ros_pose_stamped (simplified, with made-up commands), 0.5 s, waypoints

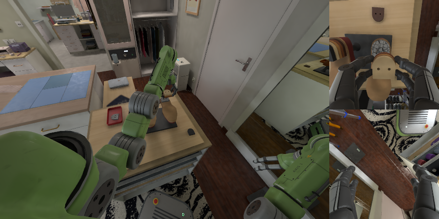R 425 -420 105, 0 0 -100, 0 100 0, 126, tips 18 -74 147, 18 74 147, -18 74 147, -18 -74 147. L 667 210 222, 0 0 -100, 57 -82 0, 43, tips 19 30 146, 18 -30 146, -18 -32 146, -18 32 146. Base. Head 20 47. Camera 109 27 697, 64 23 -73, 34 -94 0
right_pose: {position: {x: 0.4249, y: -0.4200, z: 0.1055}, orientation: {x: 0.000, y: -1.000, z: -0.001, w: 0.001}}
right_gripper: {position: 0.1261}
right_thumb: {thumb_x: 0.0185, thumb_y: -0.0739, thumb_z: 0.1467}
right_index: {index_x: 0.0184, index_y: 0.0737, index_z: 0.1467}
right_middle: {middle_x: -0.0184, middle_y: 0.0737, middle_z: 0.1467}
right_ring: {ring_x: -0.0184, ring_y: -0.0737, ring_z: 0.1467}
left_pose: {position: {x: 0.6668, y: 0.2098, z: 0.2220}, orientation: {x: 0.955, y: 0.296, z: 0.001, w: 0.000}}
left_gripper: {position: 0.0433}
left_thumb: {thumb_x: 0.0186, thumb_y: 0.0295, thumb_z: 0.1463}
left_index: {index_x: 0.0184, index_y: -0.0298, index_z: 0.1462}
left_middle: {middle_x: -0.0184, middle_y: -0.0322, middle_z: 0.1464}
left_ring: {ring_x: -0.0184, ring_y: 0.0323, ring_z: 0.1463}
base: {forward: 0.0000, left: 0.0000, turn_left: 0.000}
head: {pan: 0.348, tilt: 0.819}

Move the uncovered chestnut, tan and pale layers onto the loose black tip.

right_pose: {position: {x: 0.4250, y: -0.4210, z: 0.1050}, orientation: {x: 0.000, y: -1.000, z: -0.001, w: 0.001}}
right_index: {index_x: 0.0184, index_y: 0.0736, index_z: 0.1467}
right_middle: {middle_x: -0.0184, middle_y: 0.0736, middle_z: 0.1467}
right_ring: {ring_x: -0.0184, ring_y: -0.0736, ring_z: 0.1467}
left_pose: {position: {x: 0.5798, y: 0.0279, z: 0.2093}, orientation: {x: 0.955, y: 0.296, z: -0.001, w: -0.001}}
left_gripper: {position: 0.0289}
left_thumb: {thumb_x: 0.0184, thumb_y: 0.0139, thumb_z: 0.1417}
left_index: {index_x: 0.0184, index_y: -0.0081, index_z: 0.1395}
left_middle: {middle_x: -0.0184, middle_y: -0.0070, middle_z: 0.1394}
left_ring: {ring_x: -0.0184, ring_y: 0.0074, ring_z: 0.1393}
